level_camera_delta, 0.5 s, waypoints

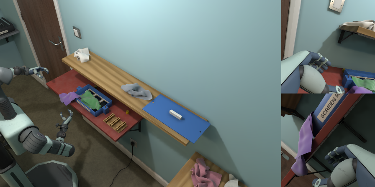R -604 1384 1234, -51 -23 83, 85 -1 52, 48, tips 13 9 104, 18 70 105, 3 70 105, -11 70 102. L -747 1117 1394, 84 36 -40, -46 11 -88, 52, tips 13 -7 104, 18 -72 105, 3 -72 105, -10 -72 102. Base. Camera 2116, 1 69 73, 100 -1 0

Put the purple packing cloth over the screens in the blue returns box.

R499500506501499501501t500500500i500500500m500500500r500500500 L500591500500500500501t500500500i500500500m500500500r500500500 B500500500
